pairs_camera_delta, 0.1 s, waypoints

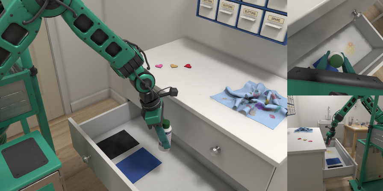R 87 168 1015, 34 80 50, -11 56 -82, 44. Camera 918, 0 -83 -56

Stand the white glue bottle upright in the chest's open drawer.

position x=+0 y=+82 z=+55 rotation rx=-0.1 ry=+0.0 rz=+0.1 grip=-10
